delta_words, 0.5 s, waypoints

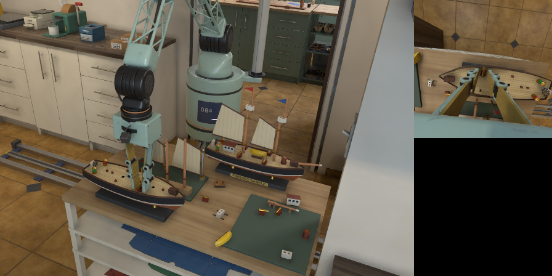R -180 710 965, 0 100 0, -90 0 43, 27. Base. Camera 1635, 2 49 87, 100 -4 0

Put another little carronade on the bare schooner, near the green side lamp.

R right 47 up 59 near 11 cw 12 open 3
